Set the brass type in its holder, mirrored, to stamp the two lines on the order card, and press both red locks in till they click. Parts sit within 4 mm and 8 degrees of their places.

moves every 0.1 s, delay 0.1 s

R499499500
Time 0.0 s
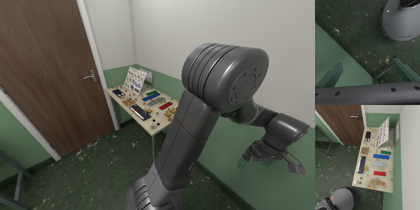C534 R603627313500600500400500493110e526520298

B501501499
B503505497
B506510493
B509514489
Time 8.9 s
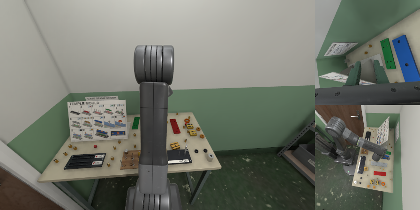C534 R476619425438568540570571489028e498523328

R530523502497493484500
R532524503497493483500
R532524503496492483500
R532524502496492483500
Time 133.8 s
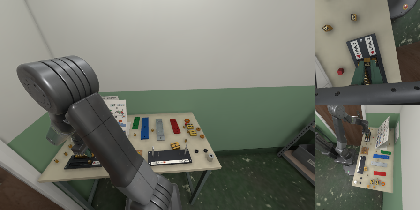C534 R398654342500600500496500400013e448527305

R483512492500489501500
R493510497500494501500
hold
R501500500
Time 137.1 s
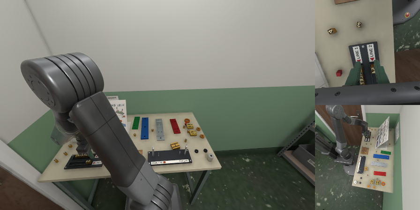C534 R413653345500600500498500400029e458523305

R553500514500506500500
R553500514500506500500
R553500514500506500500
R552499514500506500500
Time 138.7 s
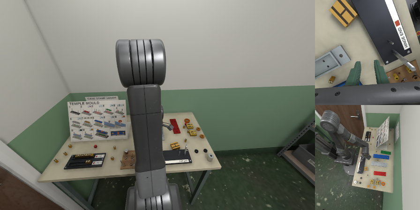C534 R503652370499600499464499407029e493519318

R553500515500506499500
R553500516501506499500
R552503515500505499500
R551506514500505499500
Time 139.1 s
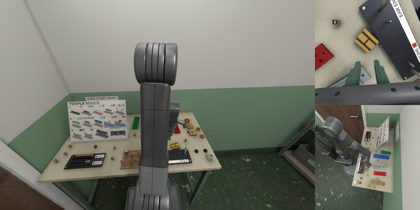C534 R526653376500600500457500410029e502522325

R547510514500505499500
R540513512500505499500
R529512509500504499500
R518509505
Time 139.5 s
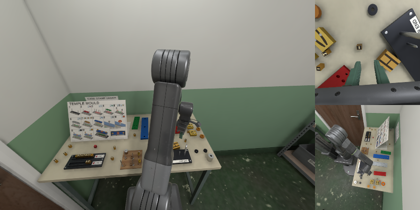C534 R545658381500600499450499413029e512528334

R508505502
R502501500
hold
hold
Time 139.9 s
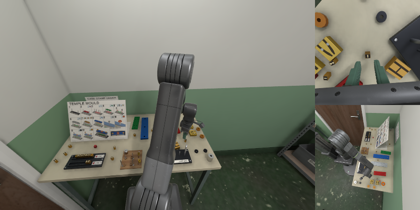C534 R548659382500600499449500414029e513529336

hold
hold
hold
R498499499
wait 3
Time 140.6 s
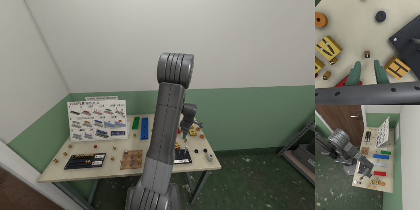C534 R548659382501600499449500414029e513529336

R500506498501501500500
R501513497
R502517497
R501517499
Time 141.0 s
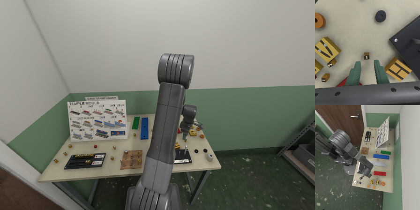C534 R548663382500600500449500414029e515531339

R500514499500500501500
R500509499
R500504499
hold
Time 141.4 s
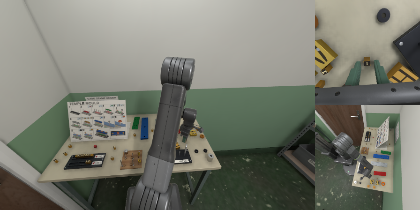C534 R548669382499600500449500414029e516533342

hold
R500499499501500500472
hold
hold
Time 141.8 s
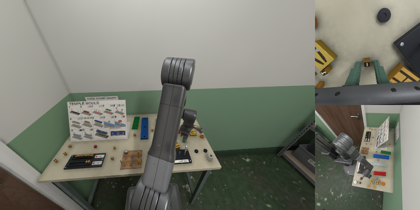C534 R549669382499600501449500414029e516533342

R499499499
hold
hold
R499498499
R499488499
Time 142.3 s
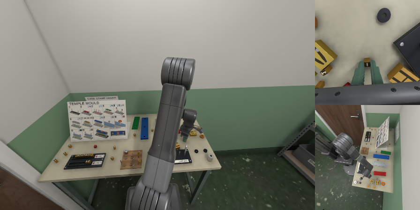C534 R548669382499600501449500414013e516533341

R496477498500499499500
R486467495500497499500
R473464492500495500500
R459474489500494500500
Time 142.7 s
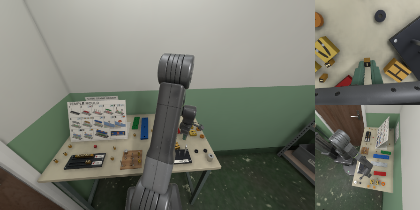C534 R544658380500600501451501413013e510526331

R450487486500494500500
R446495485500495501500
R446499485500495501500
R446500485500494501500
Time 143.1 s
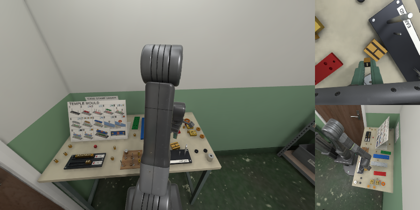C534 R523653375500600501459501409013e499521322

R445500485500494501500
R445500485500495500500
R445500486500495500500
R446500485500494501500
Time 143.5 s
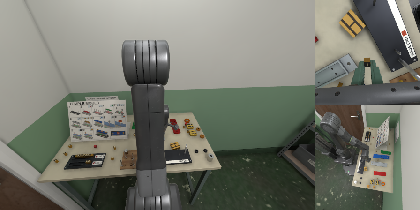C534 R500653369501600501466501406013e489518315

R446500485500494501500
R445500486500494501500
R445500486499494501500
R446500486499495501500
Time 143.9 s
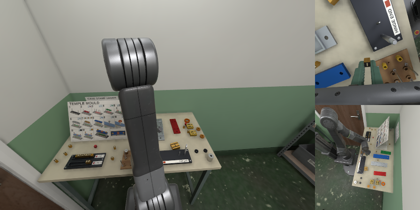C534 R477653363501600501475501403013e482518310

R446500486500495501500
R445500485500494501500
R445500485500494501500
R445500486500494501500
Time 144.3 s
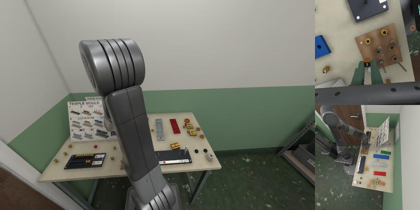C534 R453653356501600501483501401013e474519307

R445500486499494501500
R445500486499494501500
R445500486500495501500
R446500486500495500500
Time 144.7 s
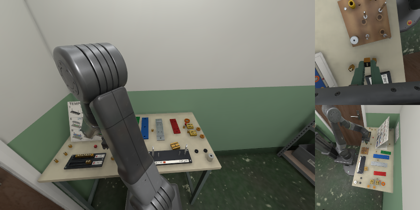C534 R430653350500600501492501400013e463521306

R445500487500494500500
R446500486500494501500
R447500486500495501500
R451503487499495501500
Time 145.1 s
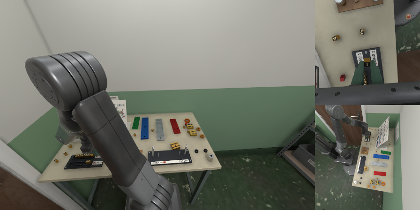C534 R406653344501600501500501400013e451525304

R457507489499495501500
R472511493500496501500
R486513496
R496508499
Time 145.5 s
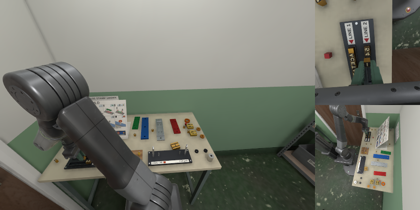C534 R391657340500600501507501400013e442530304

R500502500
hold
hold
hold
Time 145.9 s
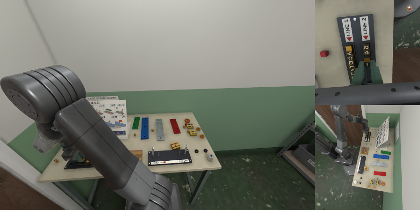C534 R390658340500600501507501400013e441531304

hold
hold
R502500500
hold
R502499500
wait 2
R501506500
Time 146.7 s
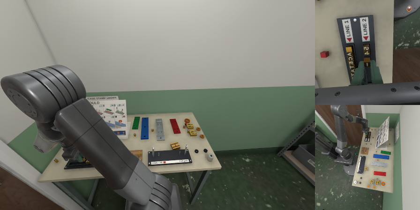C534 R390658340500600501507501400013e441531304

R501511500500499500500
R501512500
R501509499
R501507499
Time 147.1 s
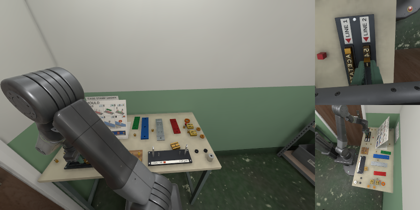C534 R390663340500600501507501400013e438533305

R501506500
R502506500
R502505500
R502503500
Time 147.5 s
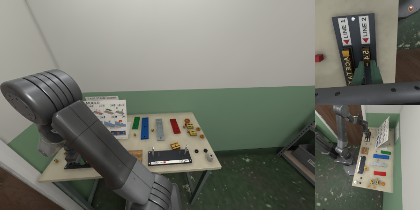C534 R391666340500600501507501400013e437534306

hold
hold
hold
R501499500499500500516
hold
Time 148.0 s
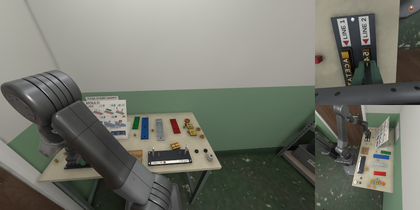C534 R391666340500600501507501400013e437534306

hold
hold
hold
hold
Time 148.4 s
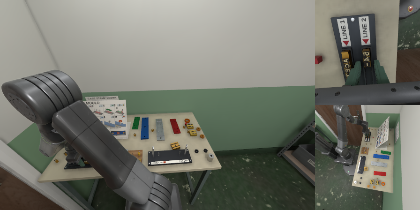C534 R391666340500600500507500400029e437534306

R502494500
R503484500
R513477504500500499500
R529476511499501498500
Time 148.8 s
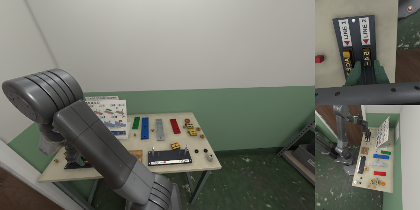C534 R392662340500600500508500400029e441531305

R543483516498501497500
R550491518498501496500
R552497519498501496500
R553499519498501496500
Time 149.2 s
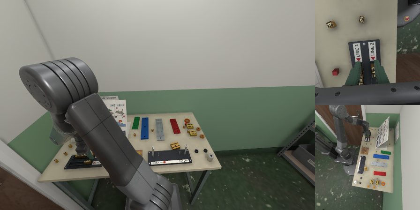C534 R410656347505600497506497400029e452526309

R553500519499501496500
R553500519499501496500
R553500519498501496500
R553499520498501495500
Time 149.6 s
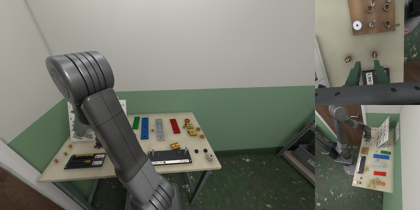C534 R433656355510599494504494400029e461524314

R553499520499501495500
R552500519499501496500
R553500519499501496500
R553499520499501496500
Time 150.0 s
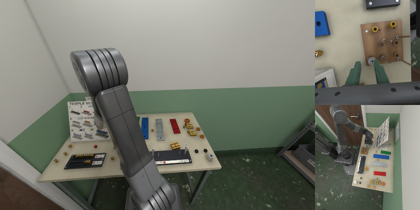C534 R455656364515598491502491400029e468523319

R553499520499501495500
R553500520498501495500
R552500520498501496500
R552499520499501496500
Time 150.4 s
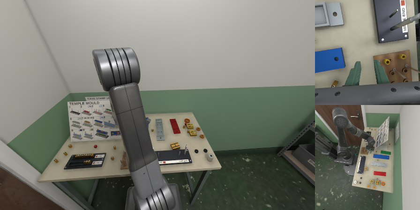C534 R478656372521597488500488401029e476524327

R553499520499501495500
R553499519499501495500
R552500520499501495500
R552500520499501495500
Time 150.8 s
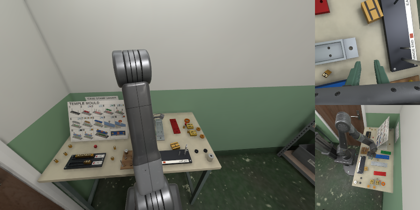C534 R501656380526595485497485401029e484527334

R552499520499501496500
R553499520499501496500
R553499520499500495500
R552499520499500495500
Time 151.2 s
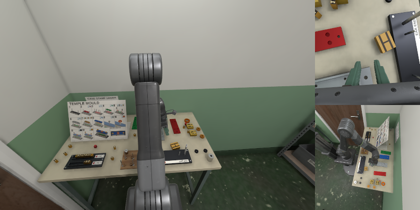C534 R523656389531593482495483402029e494531342

R552499520499501495500
R552500520499501495500
R550502520499501495500
R546505518499501496500
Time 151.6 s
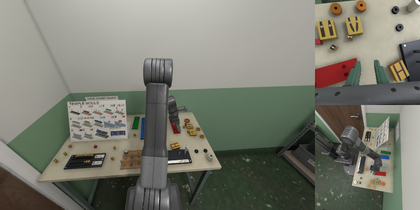C534 R546656397536591480492481402029e504537350

R537506514499500497500
R525507510500500497500
R513505506
R505502502
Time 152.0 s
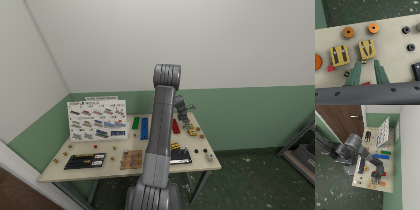C534 R560659402540589478490480402029e510542356

hold
hold
hold
hold
hold
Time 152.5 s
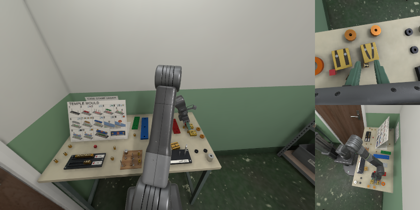C534 R560659403540589478491481402029e510542356

R498499499
hold
R498499499
hold
hold
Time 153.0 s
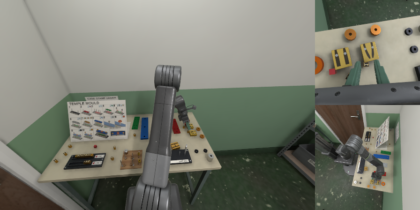C534 R560659403540589478491481402029e510542356

R502505498500505500500
R504511497500510500500
R505515497500510499500
R504515497501508499500
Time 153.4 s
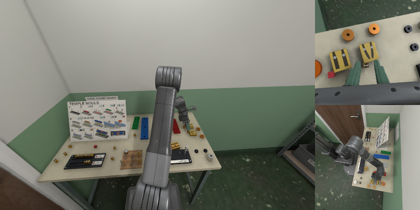C534 R561662402538589475482480404029e511546359

R502513498500505500500
R501509498
R500505499500500500500
hold
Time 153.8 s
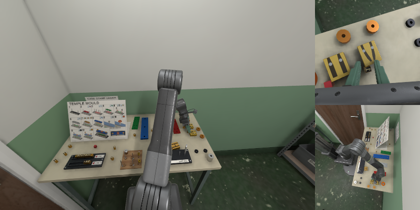C534 R562667402537589472476480405029e513548361

hold
R500500499501500500471
hold
hold
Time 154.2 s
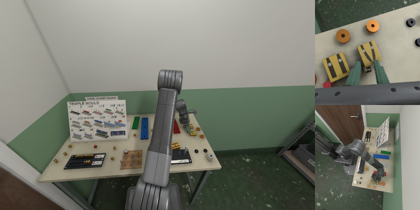C534 R562667402537589473476481405029e513548361

hold
hold
hold
hold
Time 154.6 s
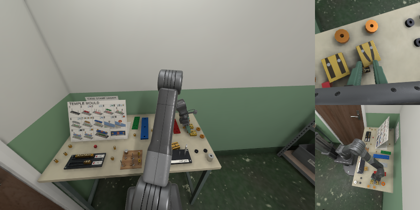C534 R562667401536589472476480405023e513548362

hold
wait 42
R500495501
R499485500502502499500
R492472498505507499500
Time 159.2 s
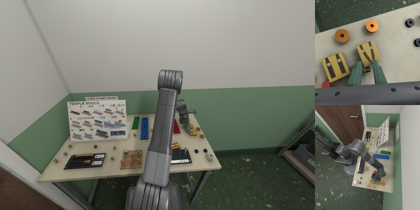C534 R562667401536589472476480405020e512547360

R480462491508515499500
R467468488509519500500
R456481485509521500500
R449493482509523500500
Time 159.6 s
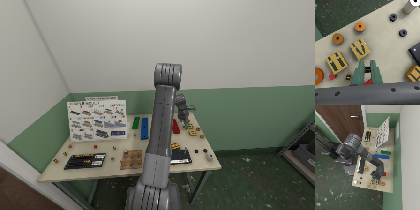C534 R552654398531592475455491411013e506536350

R447498480508523501500
R447500480507523502500
R447500481507523502500
R447500481507523502500
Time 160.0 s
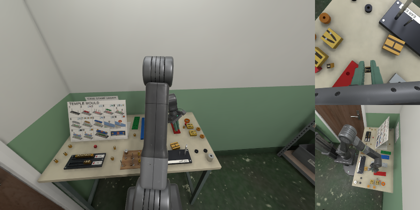C534 R529653390522595477427500431013e497530341

R447500480506523502500
R447500480505523503500
R447500481505524503500
R447500481504524503500
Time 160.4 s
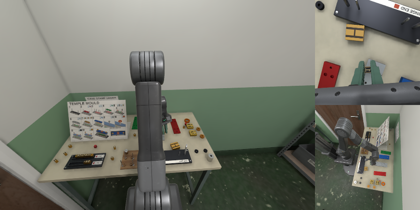C534 R507653382512597480408503460013e489526333

R447500481504524503500
R447500481503524503500
R447500481502523504500
R447500481502523504500
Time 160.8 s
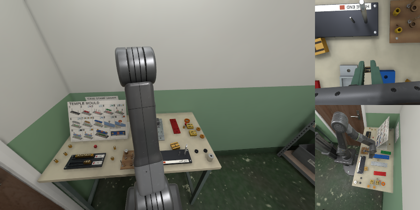C534 R484653374502599483400501495013e482523325

R447500481501524504500
R447499481501524504500
R447499481500524504500
R447500481499524504500
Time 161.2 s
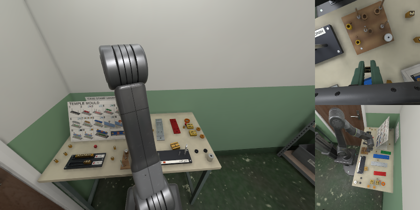C534 R461653366492599486405496530013e476521318

R447500481499524505500
R447499481499524505500
R447499481498523505500
R447499482497523506500
